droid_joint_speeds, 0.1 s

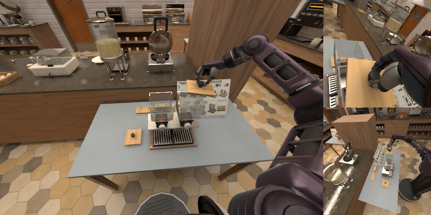R joints 89 73 -69 89 115 -72 -12, 491 -300 443, -6 29 -96, 83 54 11, 20, tips 10 21 104, 19 53 105, 6 54 106, -8 36 47, -18 35 43. Torso joints 728. Base. Head -14 46. Camera 129 -24 711, 68 -17 -72, -25 -97 0

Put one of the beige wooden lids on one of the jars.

[-0.02, -0.26, -0.05, -0.34, 0.29, -0.32, -0.64, 0.94, 0.000, 0.000, 0.000, 0.000, 0.000, 0.000, 0.000, 0.000, 0.000, 0.000, 0.000, 0.000, 0.000, 0.000, 0.000, -0.001, 0.000, 0.000, 0.00, 0.00, 0.00]
